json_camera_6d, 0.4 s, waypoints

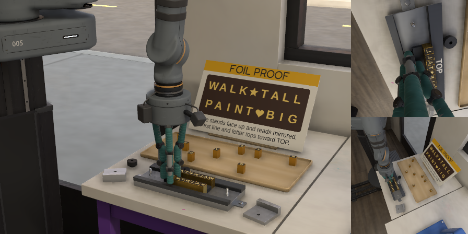R -12 134 1246, 1 94 33, 2 -33 94, 20. Camera 587, -1 -94 -34
{"arm": {"position": [-0.012, 0.134, 1.246], "rotation": [-1.000, 0.009, 0.020, 0.016, -0.334, 0.943], "gripper": 0.020}}

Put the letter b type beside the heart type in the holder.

{"arm": {"position": [-0.011, 0.138, 1.247], "rotation": [-1.000, 0.009, 0.020, 0.016, -0.333, 0.943], "gripper": 0.015}}
